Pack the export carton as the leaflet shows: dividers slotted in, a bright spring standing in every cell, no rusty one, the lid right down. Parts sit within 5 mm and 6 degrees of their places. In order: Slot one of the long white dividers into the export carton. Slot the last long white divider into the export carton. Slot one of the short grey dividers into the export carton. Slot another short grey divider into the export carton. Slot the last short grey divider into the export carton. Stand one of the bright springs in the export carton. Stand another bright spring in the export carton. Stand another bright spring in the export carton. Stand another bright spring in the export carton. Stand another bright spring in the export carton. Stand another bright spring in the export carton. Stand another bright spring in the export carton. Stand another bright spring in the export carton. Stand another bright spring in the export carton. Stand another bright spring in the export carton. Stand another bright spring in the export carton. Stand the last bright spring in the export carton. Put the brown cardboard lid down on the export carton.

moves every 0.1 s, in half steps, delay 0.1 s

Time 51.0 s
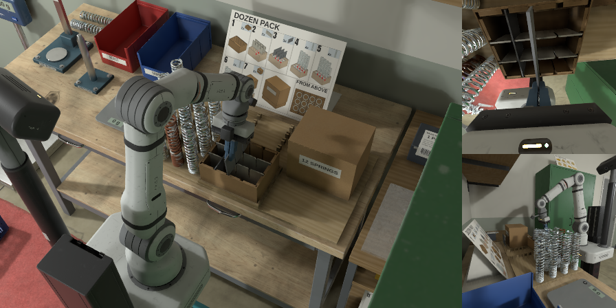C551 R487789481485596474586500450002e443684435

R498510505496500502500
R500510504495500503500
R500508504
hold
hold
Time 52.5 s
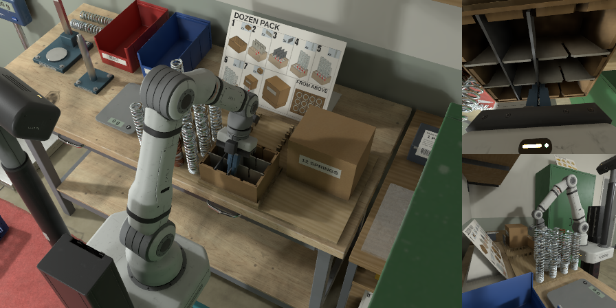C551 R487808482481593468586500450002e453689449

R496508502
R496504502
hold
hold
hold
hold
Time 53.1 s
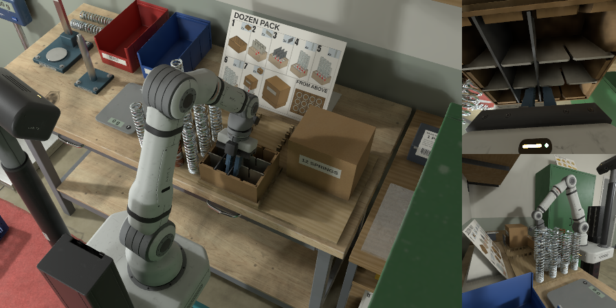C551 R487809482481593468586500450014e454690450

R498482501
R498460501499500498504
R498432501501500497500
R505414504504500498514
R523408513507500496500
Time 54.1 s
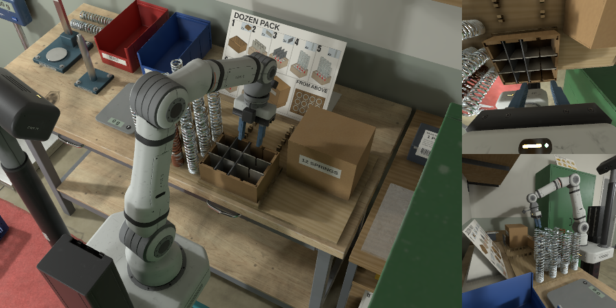C551 R505779489486596477586500450048e450686440

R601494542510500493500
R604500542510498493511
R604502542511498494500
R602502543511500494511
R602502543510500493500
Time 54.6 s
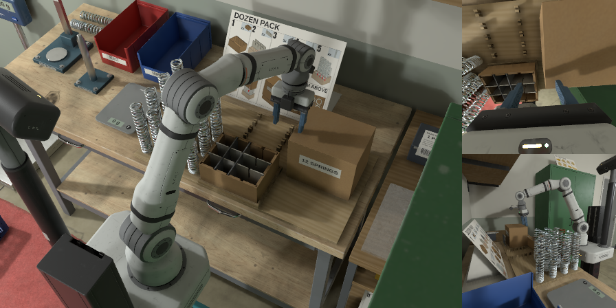C551 R533777499491599486587501450072e465693450

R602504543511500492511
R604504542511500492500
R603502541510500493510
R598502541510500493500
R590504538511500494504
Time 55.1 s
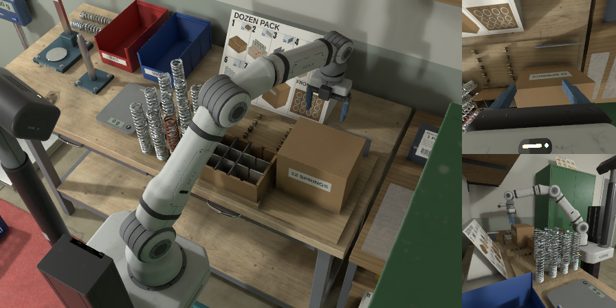C551 R561776510497600495587500450096e482706459

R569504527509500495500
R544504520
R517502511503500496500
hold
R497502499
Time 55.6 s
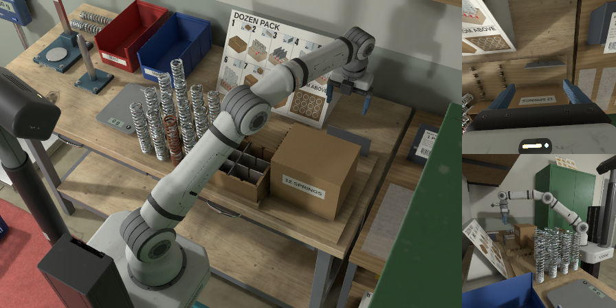C551 R575776515500600500587500450100e494720464

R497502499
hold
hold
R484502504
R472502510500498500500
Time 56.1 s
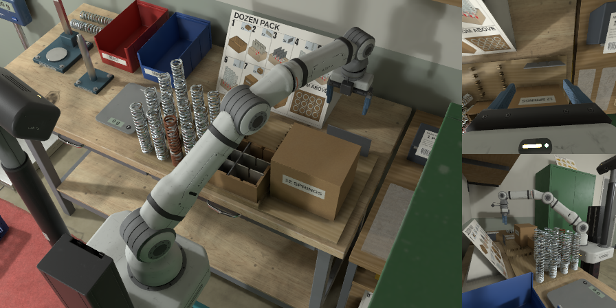C551 R575776515500600500587500450100e494719464

R458502515500496500500
R453502518500496500500
R458502515500496500500
R470502511
R483504507
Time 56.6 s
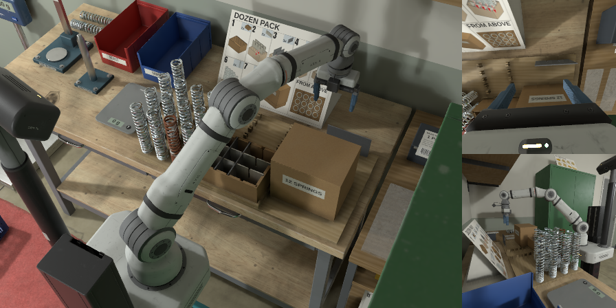C551 R565776519500600500588500453100e488714464

R492502502
hold
hold
hold
hold
R500504500500494500497
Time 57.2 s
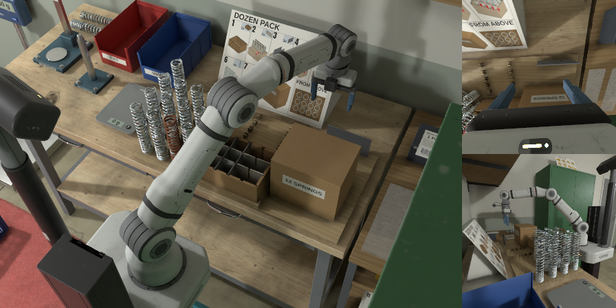C551 R564777520500600500588500453100e487713464

R502508499500486500491
R505512497499478498500
R508516498499472498486
R508518498500468500500
R510518497500466500493
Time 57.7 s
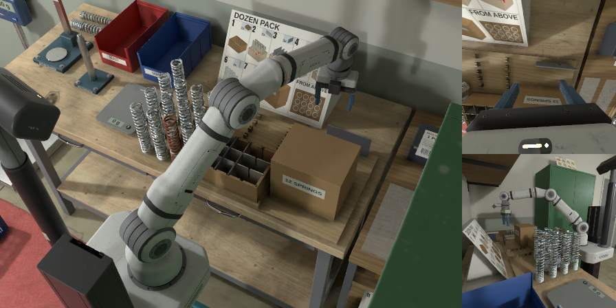C551 R566779519500600500595500470085e488714464

R510518497500464500500
R510518497500464500493
R512520496499464498500
R512520496499464498494
R510518497500466500500
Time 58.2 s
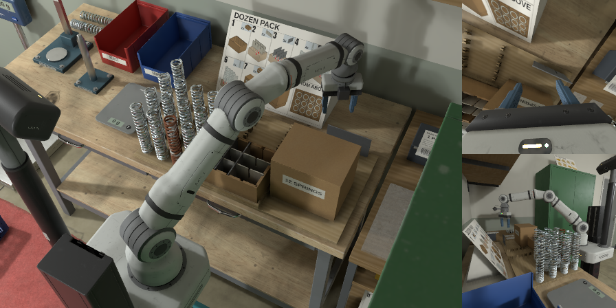C551 R570784518501600500600499503066e491716465

R510518497500466500493
R510518497500464500500
R510518497500464500493
R510518497499466498500
R510518497499466498494
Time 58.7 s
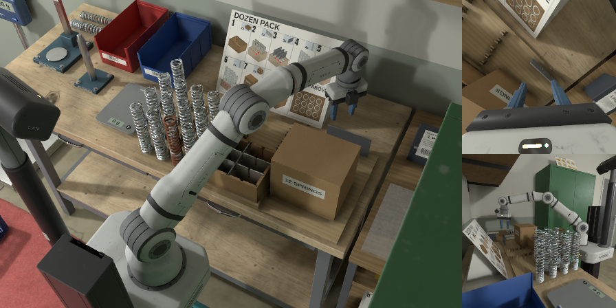C551 R574788517500600500593500536050e494720465

R510518497500464500500
R512518496500464500493
R512520496500464500500
R509518495499466498493
R509518495499466498500
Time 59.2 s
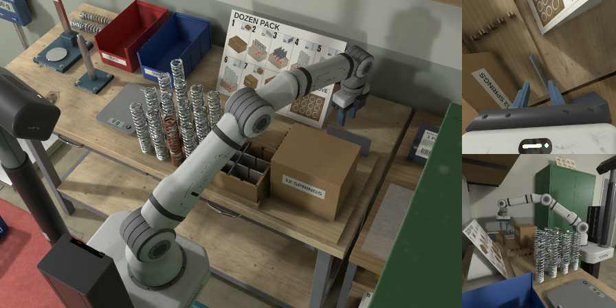C551 R577793516500600500576500565033e497723465

R510518497500466500494
R510518497500466500500
R507516496500470500500
R504512498500476500500
R502508499500484500500
